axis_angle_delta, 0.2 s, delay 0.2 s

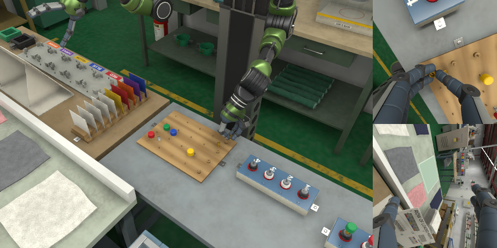R 648 -364 402, 87 -22 -44, 43 -11 90, 126, tips 0 -75 146, 12 74 147, -12 74 147. L 413 255 68, 1 0 -100, 89 -46 1, 0, tips 0 9 145, 12 -7 146, -12 -9 147. Base. Camera 1138 626 897, -56 -45 -69, -61 79 -1

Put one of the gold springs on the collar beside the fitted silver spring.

right position: 0.1 0.0 0.0; rotation: -0.81 0.56 -0.17 0.1; index: 0.0 0.0 0.0; middle: 0.0 0.0 0.0
left position: 2.5 11.9 2.3; rotation: 0.15 0.24 -0.96 0.5; thumb: 0.0 -0.4 -0.2; index: 0.0 0.3 -0.1; middle: 0.0 0.4 -0.2
base: 0.0 0.0 0.0
